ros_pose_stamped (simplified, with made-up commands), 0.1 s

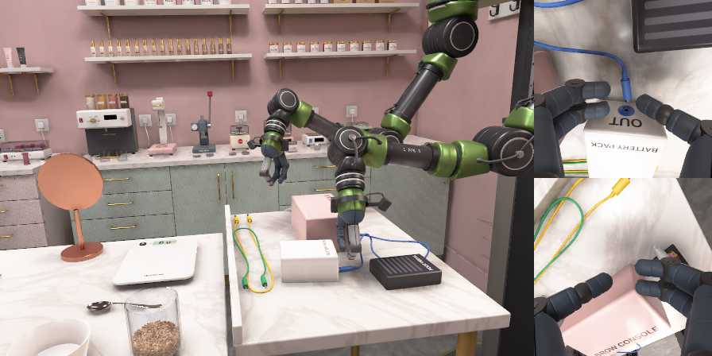R 650 -347 127, 0 0 -100, -80 -59 0, 21, tips 0 -19 128, 12 20 130, -12 19 130. L 639 -19 39, -2 -5 -100, 47 88 -5, 24, tips 0 21 130, 12 -20 130, -12 -20 131. Base. Camera 1126 575 401, -43 -87 -24, -89 45 -3
right_pose: {position: {x: 0.6502, y: -0.3468, z: 0.1266}, orientation: {x: -0.893, y: 0.450, z: -0.002, w: 0.001}}
right_gripper: {position: 0.0213}
right_thumb: {thumb_x: 0.0000, thumb_y: -0.0189, thumb_z: 0.1283}
right_index: {index_x: 0.0115, index_y: 0.0199, index_z: 0.1302}
right_middle: {middle_x: -0.0115, middle_y: 0.0191, middle_z: 0.1302}
left_pose: {position: {x: 0.6390, y: -0.0191, z: 0.0391}, orientation: {x: -0.245, y: -0.969, z: 0.025, w: 0.006}}
left_gripper: {position: 0.0245}
left_thumb: {thumb_x: 0.0000, thumb_y: 0.0214, thumb_z: 0.1295}
left_index: {index_x: 0.0115, index_y: -0.0202, index_z: 0.1304}
left_middle: {middle_x: -0.0115, middle_y: -0.0201, middle_z: 0.1305}
base: {forward: 0.0000, left: 0.0000, turn_left: 0.000}

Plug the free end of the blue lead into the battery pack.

right_pose: {position: {x: 0.6502, y: -0.3471, z: 0.1262}, orientation: {x: -0.893, y: 0.451, z: -0.002, w: 0.000}}
right_gripper: {position: 0.0239}
right_thumb: {thumb_x: 0.0000, thumb_y: -0.0204, thumb_z: 0.1296}
right_index: {index_x: 0.0115, index_y: 0.0203, index_z: 0.1304}
right_middle: {middle_x: -0.0115, middle_y: 0.0201, middle_z: 0.1302}
left_pose: {position: {x: 0.6393, y: -0.0188, z: 0.0382}, orientation: {x: -0.245, y: -0.969, z: 0.025, w: 0.006}}
left_gripper: {position: 0.0247}
left_thumb: {thumb_x: 0.0000, thumb_y: 0.0212, thumb_z: 0.1295}
left_index: {index_x: 0.0115, index_y: -0.0198, index_z: 0.1298}
left_middle: {middle_x: -0.0115, middle_y: -0.0196, middle_z: 0.1304}
base: {forward: 0.0000, left: -0.0001, turn_left: 0.000}
